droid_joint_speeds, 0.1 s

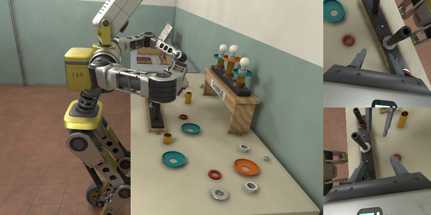R joints 98 48 -97 122 -71 50 -25, 362 -33 159, -2 62 -78, 100 3 0, 71. L joints 96 47 -102 104 -57 72 -76, 376 108 108, -31 -42 -85, -82 58 1, 61. Torso joints 377. Base. Camera 153 -1155 618, 13 89 -43, 99 -12 7

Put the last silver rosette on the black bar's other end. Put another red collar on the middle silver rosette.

[-0.07, 0.68, -0.08, -0.15, 0.05, 0.13, -0.35, 0.35, -0.20, -0.45, -0.21, -0.30, -0.13, -1.07, 0.94, 0.45, 0.000, 0.000, 0.000, 0.00]
